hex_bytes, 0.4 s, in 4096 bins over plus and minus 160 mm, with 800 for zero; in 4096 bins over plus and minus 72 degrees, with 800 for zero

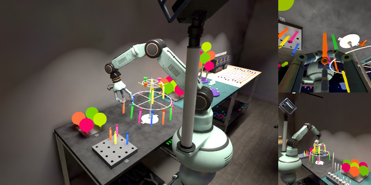R -81 588 1117, 35 92 -17, 79 -19 58, 43, tips 0 -14 146, 13 8 147, -52 30 147. Base. Camera 1579, 2 42 91, 100 -4 0

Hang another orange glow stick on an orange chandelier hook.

BA2AAC7A775D85D632CD0800800800800800800800800800800800800
